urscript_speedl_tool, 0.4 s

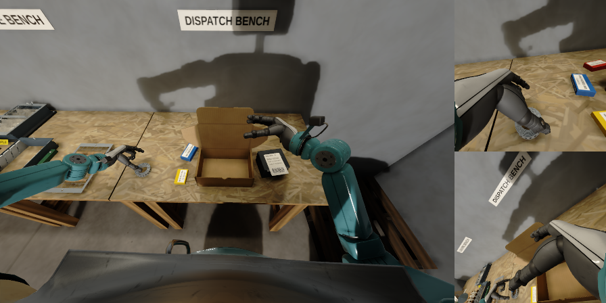R 68 313 350, -98 10 17, 19 27 94, 96, tips 15 -12 123, 21 106 124, 4 106 125. L -395 561 402, 56 81 16, 24 2 -97, 62, tips 15 6 125, 16 -99 125, 6 -44 74. Base. Head 2 51. Camera 644, 0 78 63, 100 0 0

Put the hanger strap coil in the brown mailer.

speedl(in_tool([0.000, 0.000, 0.000, 0.00, 0.00, 0.00]), a=5) # right
rq_move(0) # right
set_thumb([0.000, 0.000, 0.000]) # right
set_index([0.000, 0.000, 0.000]) # right
set_middle([0.000, 0.000, 0.000]) # right
speedl(in_tool([-0.052, 0.006, -0.001, -0.03, -0.08, -0.01]), a=5) # left
rq_move(89) # left
set_thumb([0.000, 0.000, 0.000]) # left
set_index([0.000, 0.000, 0.000]) # left
set_middle([0.000, 0.000, 0.000]) # left
set_base([0.000, 0.000, 0.000])
set_head([0.00, 0.00])
